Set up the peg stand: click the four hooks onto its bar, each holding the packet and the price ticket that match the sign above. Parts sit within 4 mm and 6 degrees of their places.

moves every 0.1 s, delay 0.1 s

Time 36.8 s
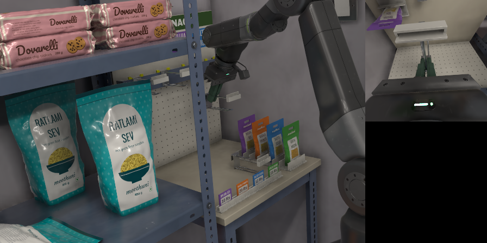C516 R516578600466588534429499430004e567504496

R488453521
R487452520
R486455519
R485465518
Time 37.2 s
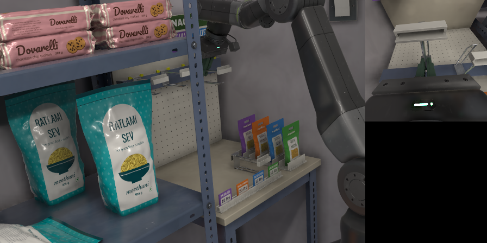C516 R511558610466588534429500430004e563508503

R486478516
R491489510
R497495503
hold
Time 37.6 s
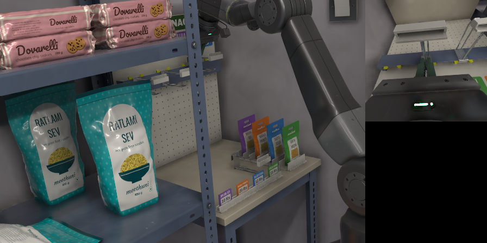C516 R506553615466588534429500430004e559513508

hold
R500499499
hold
R500500500500500500490
R497501503
R494502506
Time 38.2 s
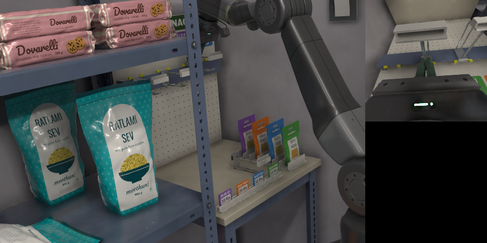C516 R506553615466588534429499430004e559513509

R493503506
R495505504
R498507502
R500510500
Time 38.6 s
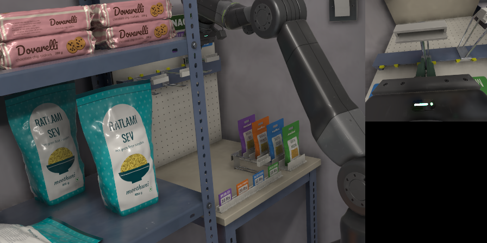C516 R503555617466588534429499430004e557516511

R500512500
R500512500
R499514501
R498515502
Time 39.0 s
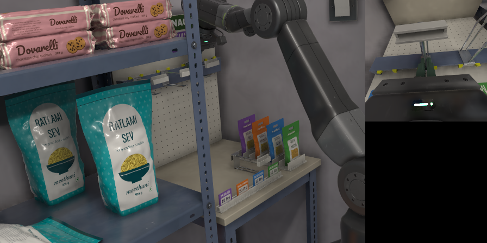C516 R504560618466588534429499430004e557515511

R496516503
R495519504
R495520504499500499500
R495519504
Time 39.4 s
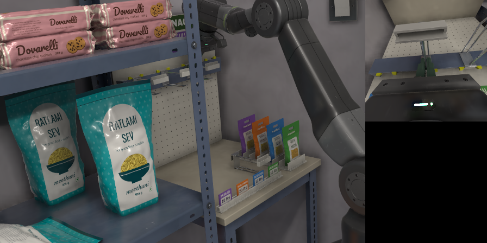C516 R504560617465587535429500430004e557515511

R497512503
R499506501
R500501500
R501497499
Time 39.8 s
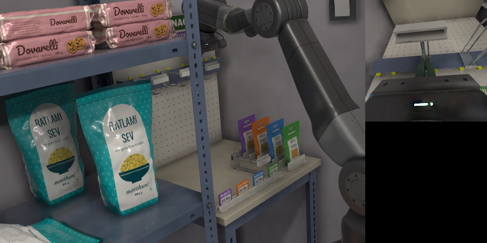C516 R504561617466587535428500430004e557515511

hold
hold
R500498499500500500533
R500499499
hold
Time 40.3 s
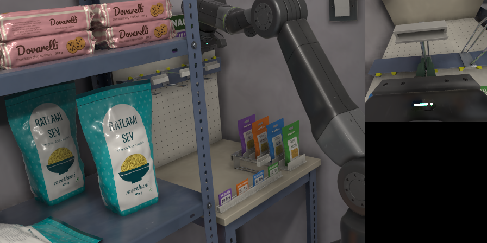C516 R504561617466588534428500430004e557515511

hold
hold
hold
hold
hold
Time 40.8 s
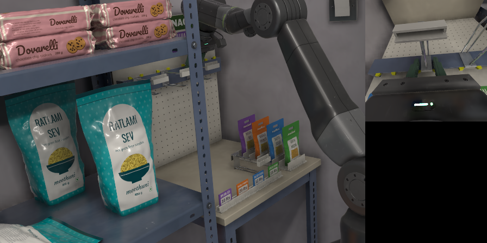C516 R503560617466588534429500430037e557515511

R506488495
R512476489
R519471478
R525474469501500500500
R530476463
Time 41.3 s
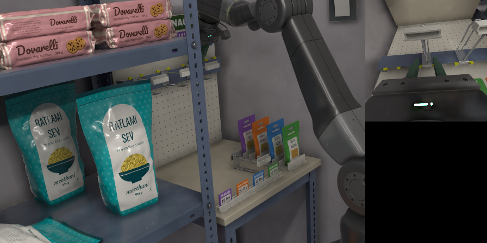C516 R509551611466587535428500430037e563507502

R532481461501499500500
R531498462501499499500
R529516464501500499500
R522534472501500500500
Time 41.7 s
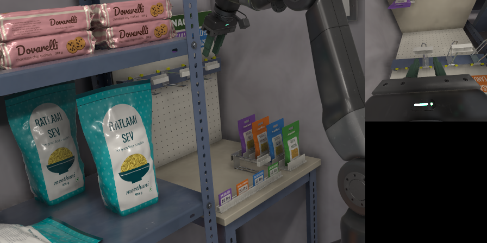C516 R522547595466587536429502430037e575498484

R516545480502500500500
R513551484
R512551485
R511551485501500500500
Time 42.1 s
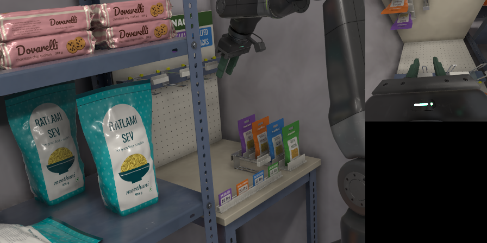C516 R529567586466586538429503430037e578495478

R511551485
R512551485501500499500
R512551486501500499500
R511551486502500500500
